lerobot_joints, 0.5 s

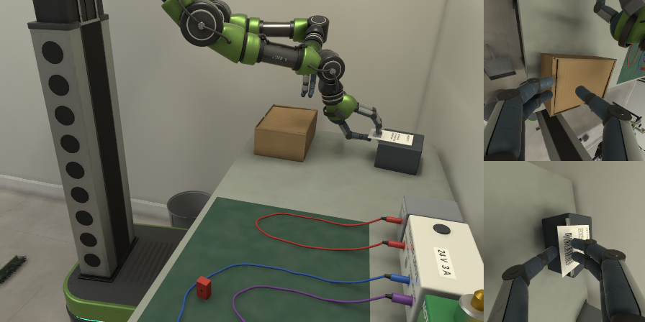R joints -13 34 45 4 -61 18, 780 -74 78, 82 2 -57, 56 -17 81, 20, tips 0 -19 145, 12 18 146, -12 18 146. L joints 3 24 67 70 -101 85, 591 82 142, -5 -50 -87, -15 -85 50, 34, tips 0 26 146, 12 -25 146, -12 -25 146. Torso joints 739. Base. Camera 552 -1146 504, -12 88 -45, 99 14 2
{"right_j1.pos": -13.3, "right_j2.pos": 33.5, "right_j3.pos": 45.0, "right_j4.pos": 3.7, "right_j5.pos": -61.2, "right_j6.pos": 18.1, "right_grip.pos": 16, "right_thumb_x.pos": 0.0, "right_thumb_y.pos": -18.8, "right_thumb_z.pos": 145.1, "right_index_x.pos": 11.5, "right_index_y.pos": 17.9, "right_index_z.pos": 146.4, "right_middle_x.pos": -11.5, "right_middle_y.pos": 17.8, "right_middle_z.pos": 146.3, "left_j1.pos": 3.4, "left_j2.pos": 24.0, "left_j3.pos": 67.2, "left_j4.pos": 69.6, "left_j5.pos": -101.3, "left_j6.pos": 85.0, "left_grip.pos": 27, "left_thumb_x.pos": 0.0, "left_thumb_y.pos": 25.8, "left_thumb_z.pos": 145.6, "left_index_x.pos": 11.5, "left_index_y.pos": -24.7, "left_index_z.pos": 146.4, "left_middle_x.pos": -11.5, "left_middle_y.pos": -24.9, "left_middle_z.pos": 146.3, "t1.pos": 738.8, "forward.pos": 0.0, "left.pos": 0.0, "turn_left.pos": 0.0}

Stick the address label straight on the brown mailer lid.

{"right_j1.pos": -13.3, "right_j2.pos": 33.7, "right_j3.pos": 44.7, "right_j4.pos": 3.8, "right_j5.pos": -61.1, "right_j6.pos": 18.1, "right_grip.pos": 9, "right_thumb_x.pos": 0.0, "right_thumb_y.pos": -15.0, "right_thumb_z.pos": 145.2, "right_index_x.pos": 11.5, "right_index_y.pos": 13.1, "right_index_z.pos": 146.6, "right_middle_x.pos": -11.5, "right_middle_y.pos": 13.9, "right_middle_z.pos": 146.3, "left_j1.pos": 3.4, "left_j2.pos": 24.0, "left_j3.pos": 67.2, "left_j4.pos": 69.6, "left_j5.pos": -101.3, "left_j6.pos": 85.0, "left_grip.pos": 27, "left_thumb_x.pos": 0.0, "left_thumb_y.pos": 26.1, "left_thumb_z.pos": 145.7, "left_index_x.pos": 11.5, "left_index_y.pos": -25.1, "left_index_z.pos": 146.5, "left_middle_x.pos": -11.5, "left_middle_y.pos": -25.3, "left_middle_z.pos": 146.4, "t1.pos": 738.8, "forward.pos": -0.1, "left.pos": 0.1, "turn_left.pos": 0.0}
